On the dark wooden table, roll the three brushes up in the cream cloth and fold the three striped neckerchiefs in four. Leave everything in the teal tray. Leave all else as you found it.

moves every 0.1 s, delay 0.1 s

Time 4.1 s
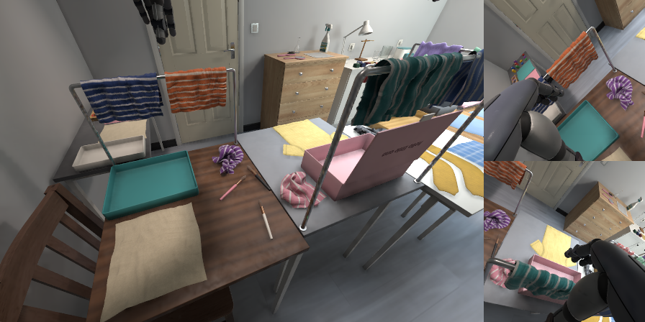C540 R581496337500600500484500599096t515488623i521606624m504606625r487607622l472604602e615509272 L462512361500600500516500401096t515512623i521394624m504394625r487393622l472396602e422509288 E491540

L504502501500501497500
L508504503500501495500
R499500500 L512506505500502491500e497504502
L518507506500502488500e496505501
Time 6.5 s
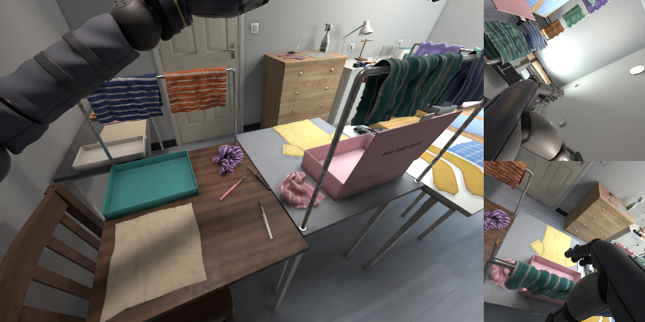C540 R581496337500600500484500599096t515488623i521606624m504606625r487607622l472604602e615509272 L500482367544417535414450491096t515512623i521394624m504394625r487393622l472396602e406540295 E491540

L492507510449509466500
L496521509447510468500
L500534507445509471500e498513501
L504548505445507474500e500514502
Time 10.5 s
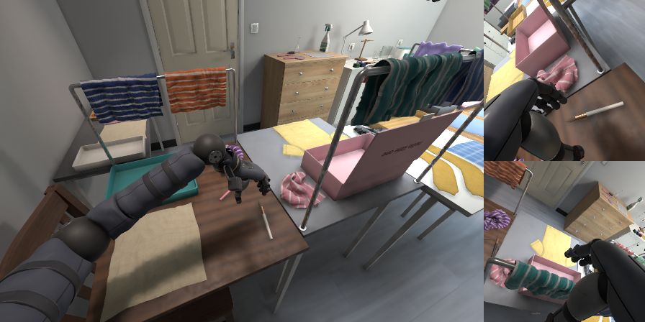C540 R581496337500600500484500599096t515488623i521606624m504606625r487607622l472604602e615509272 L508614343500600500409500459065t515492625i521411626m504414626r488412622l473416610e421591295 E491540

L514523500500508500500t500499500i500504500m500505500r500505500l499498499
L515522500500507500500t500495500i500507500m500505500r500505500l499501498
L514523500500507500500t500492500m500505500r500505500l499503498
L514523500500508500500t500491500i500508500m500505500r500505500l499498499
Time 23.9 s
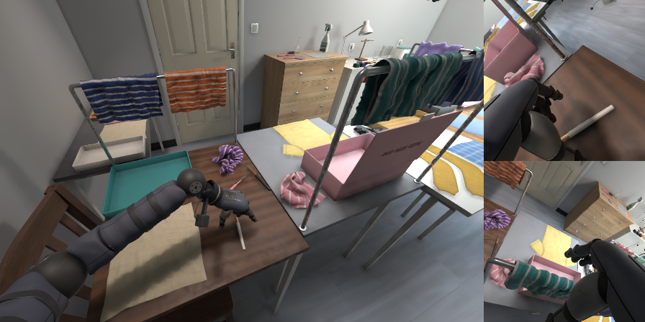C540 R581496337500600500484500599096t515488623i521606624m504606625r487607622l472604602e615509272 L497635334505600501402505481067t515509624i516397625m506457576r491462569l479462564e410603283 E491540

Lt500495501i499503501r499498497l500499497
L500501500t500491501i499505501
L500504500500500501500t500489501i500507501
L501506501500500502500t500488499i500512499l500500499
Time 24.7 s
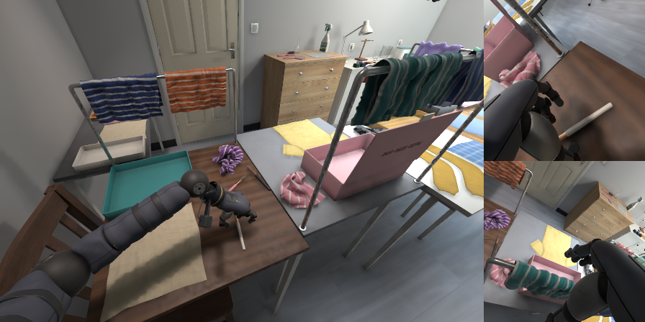C540 R581496337500600500484500599096t515488623i521606624m504606625r487607622l472604602e615509272 L497638334502600500402502481037t515488614i515416618m506457574r490460566l479461560e411603284 E491540

L500505501500500501500t501488495i501510493
L501504500i501510498
L501501500500500501500t501491499i501505499
L500500500i501505500
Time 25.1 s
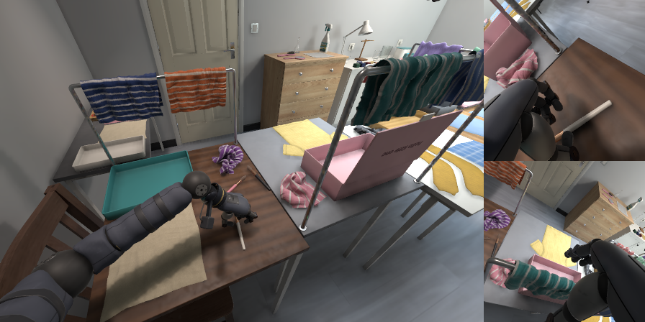C540 R581496337500600500484500599096t515488623i521606624m504606625r487607622l472604602e615509272 L497639334500600500402500481017t517476607i517430608m506457574r490460566l479461560e412604284 E491540

Lt500504500i500501500
Lt500504499i501505499m500500498r500500498l500500498
Lt501500500i500502500m500500501r501500500l501500500
Lt500497500m500500501r500500501l500500501
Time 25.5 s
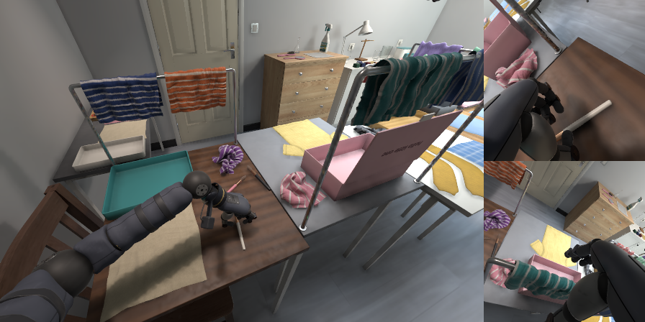C540 R581496337500600500484500599096t515488623i521606624m504606625r487607622l472604602e615509272 L497639335500600500402500481016t517476606i518434607m506457573r490460565l479461559e412603284 E491540

Lt500496501m500500501l500500501
Lt499500500i500502500
L500503500t500499500i500501500
L500508501500499500500t500499499i500503499m500500499r500500499l501500499
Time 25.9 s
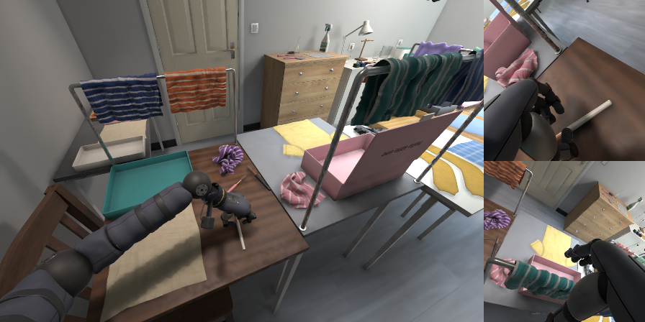C540 R581496337500600500484500599096t515488623i521606624m504606625r487607622l472604602e615509272 L497640335500600500402500481012t517473607i517435608m506457574r490460566l478461560e412603284 E491540

L500512502500498500500t501499500i500499500m500499500r501500500l501500500
L500513503500497500500t500499500i500499500m500500501r501500500
L500512503500497500500m500500501r500500501
L500512502500498500500r499500500
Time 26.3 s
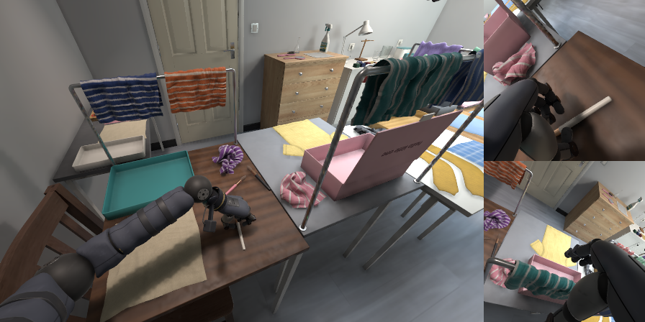C540 R581496337500600500484500599096t515488623i521606624m504606625r487607622l472604602e615509272 L497645336500600500403500478011t517472606i518434608m506456574r491460566l479461560e413605283 E491540

L499510501500499500500
L499506500
L500504500
L500503500
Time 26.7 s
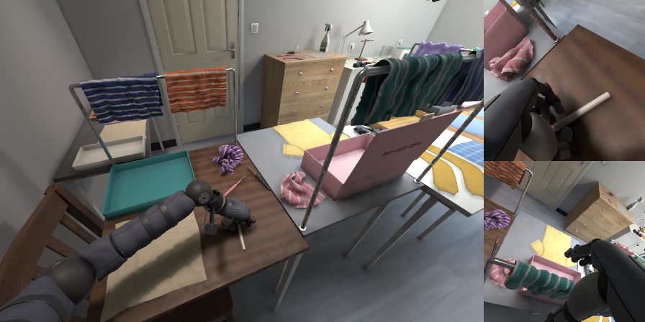C540 R581496337500600500484500599096t515488623i521606624m504606625r487607622l472604602e615509272 L497648336500600500403500476011t517471606i518434608m506457575r490460566l479461560e413607282 E491540

L500503500
L500503500
L500503500
hold
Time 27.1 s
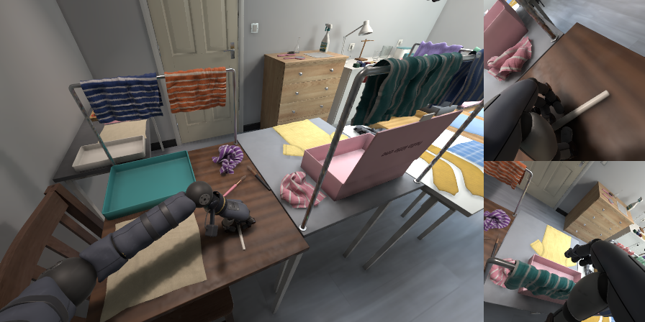C540 R581496337500600500484500599096t515488623i521606624m504606625r487607622l472604602e615509272 L497649336500600500403500476011t517471606i518434608m506457575r490460566l479461560e413607282 E491540

hold
L500501499
L500502500
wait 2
L499501500
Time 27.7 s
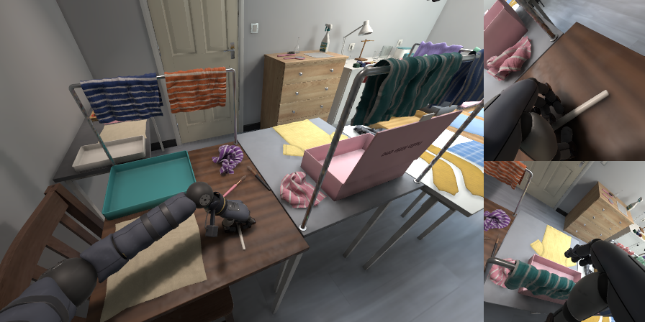C540 R581496337500600500484500599096t515488623i521606624m504606625r487607622l472604602e615509272 L497650336500600500403500477011t517471606i518434607m506457575r490460566l479461560e414607281 E491540

Lt500501500
Lt500496500i500503501
Li500504501
hold
Lt500498500i500505500
Lt500498500i500505500
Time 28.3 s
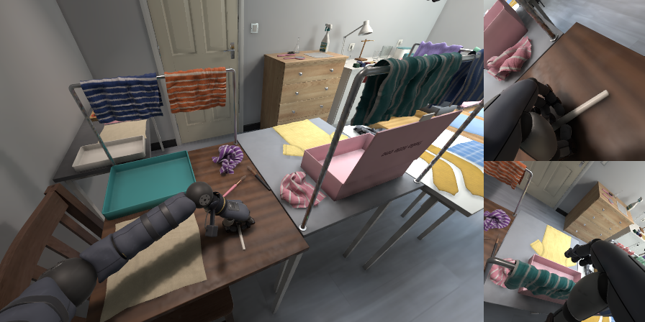C540 R581496337500600500484500599096t515488623i521606624m504606625r487607622l472604602e615509272 L497650336500600500403500476006t517468606i518437608m506457574r490460566l479461560e413607281 E491540

hold
Lt500501499i500501499m500500499
Lt501499498i501502498m500500497r500500497l500500498
Ll500500497
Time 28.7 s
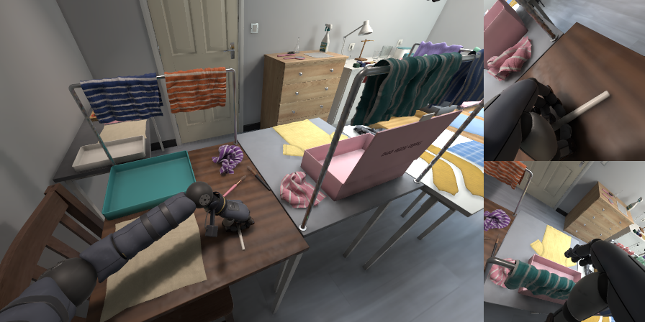C540 R581496337500600500484500599096t515488623i521606624m504606625r487607622l472604602e615509272 L497650336500600500403500476005t517468606i518440607m506457574r490460566l479461560e413607281 E491540

Lt500497499i500503500m500500497r500500497
Lm500500497r500500497l501500497
Li500503500m500500497r500500497
Lt500497499m500500497l501499498
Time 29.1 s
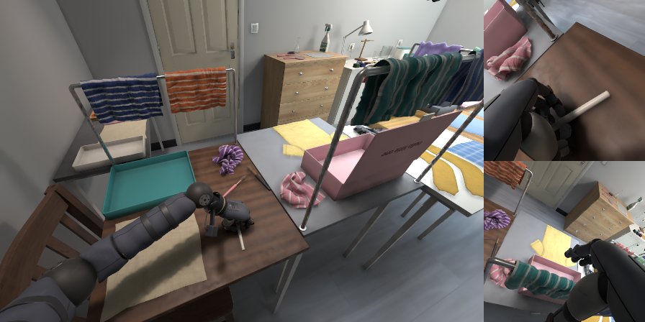C540 R581496337500600500484500599096t515488623i521606624m504606625r487607622l472604602e615509273 L497650336500600500403500476003t517467606i518440607m506457570r490460562l479461556e413608281 E491540

Li501504499m500500497r500499497l500500498
hold
Lm500500497l500499498
hold
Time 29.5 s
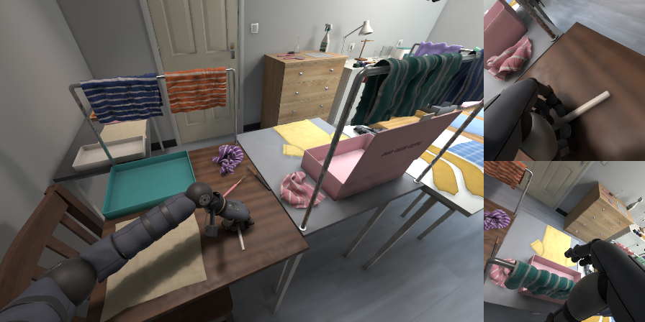C540 R581496337500600500484500599096t515488623i521606624m504606625r487607622l472604602e615509272 L497650336500600500403500476003t517467606i519441607m506457567r490459559l479460554e413607281 E491540

Lm500499498r500499499
hold
hold
L500497500
L500493499
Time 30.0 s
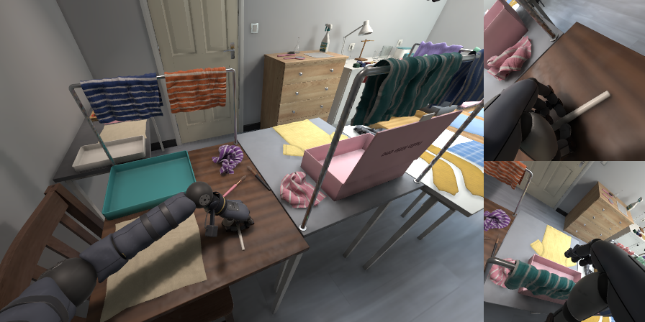C540 R581496337500600500484500599096t515488623i521606624m504606625r487607622l472604602e615509272 L497650336500600500403500476003t517467606i519441608m506456564r490459558l479459553e413607281 E491540

L500490500
L500490500t501496499r500499499
L500490500
L500490500
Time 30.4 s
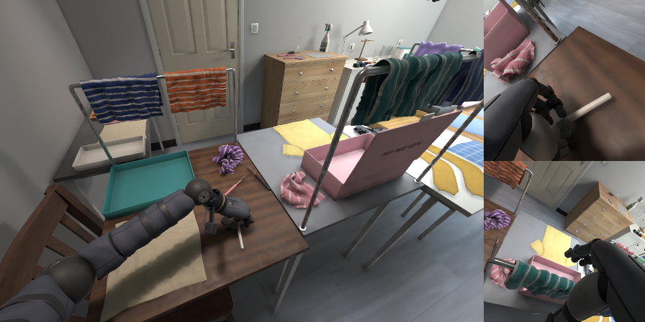C540 R581496337500600500484500599096t515488623i521606624m504606625r487607622l472604602e615509272 L497646336500600500403500476003t518466606i519442608m506456564r490458558l479459553e413606282 E491540

L499489499
L497488498
L496487498
L496488498
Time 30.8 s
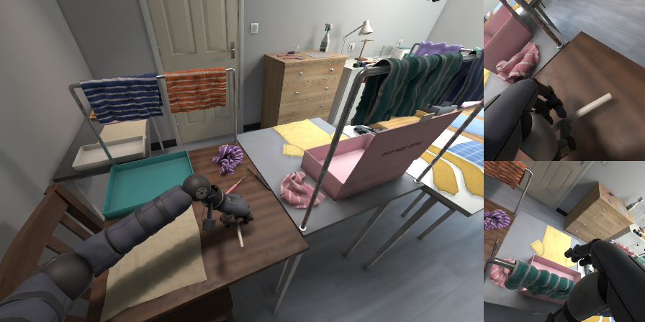C540 R581496337500600500484500599096t515488623i521606624m504606625r487607622l472604602e615509272 L496641335500600500403500476002t518466606i519442608m506456564r490458557l479459553e412605283 E491540

L497493499
hold
L500500500
hold
L499500499500499500500
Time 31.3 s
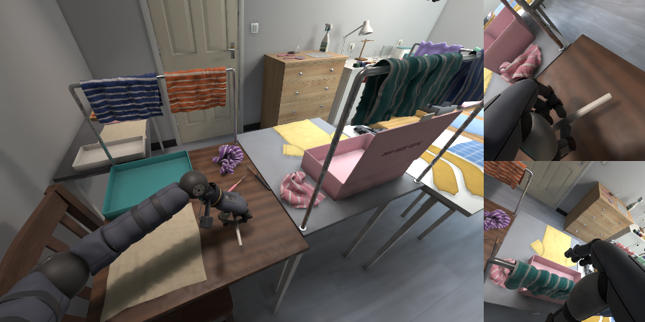C540 R581496337500600500484500599096t515488623i521606624m504606625r487607622l472604602e615509272 L495639335500600500403500476002t518466606i519442608m506456564r490458557l479459552e411604283 E491540

L493498496500493500500
L485497494500486500500
L482497492500484500500
L481497492500483500500
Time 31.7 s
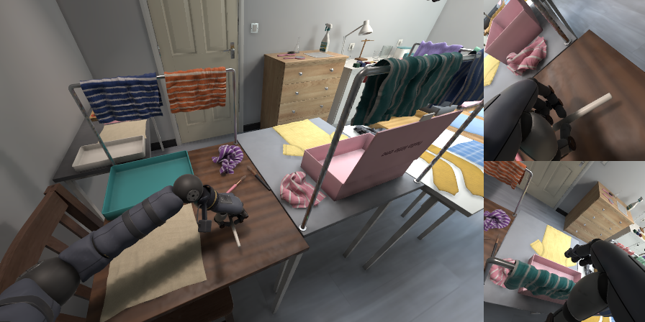C540 R581496337500600500484500599096t515488623i521606624m504606625r487607622l472604602e614509272 L491638333500600500407500463002t518466606i519442608m506456564r490458557l479459552e407604280 E491540

L482497492500483500500
L482498492500484500500
L482497492500484500500
L482497492500483500500
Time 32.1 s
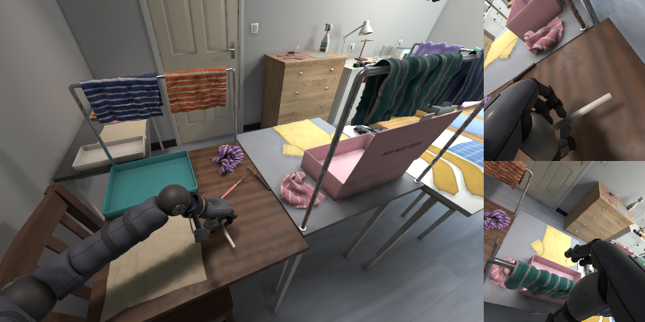C540 R581496337500600500484500599096t515488623i521606624m504606625r487607622l472604602e615509272 L483637330500600500419500442002t518466606i519442608m506456564r490458557l479459552e400606273 E491540

L482497493500483500500
L482497492500484500500
L482497492500484500500
L482497492499484501500
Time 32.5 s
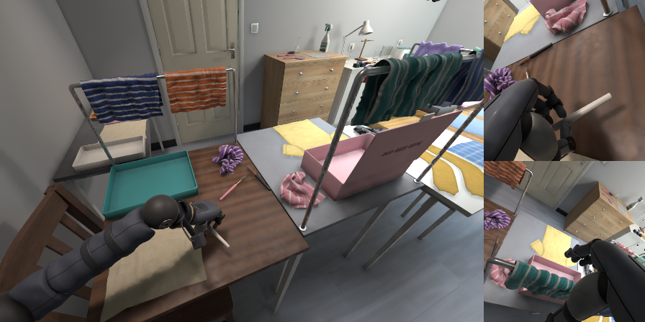C540 R581496337500600500484500599096t515488623i521606624m504606625r487607622l472604602e615509272 L475635327501600501436501423002t518466606i519442608m506456564r490458557l479459552e395607267 E491540

L482497492499484501500
L481498492500483500500
L479502490500483500500
L478505488500484500500
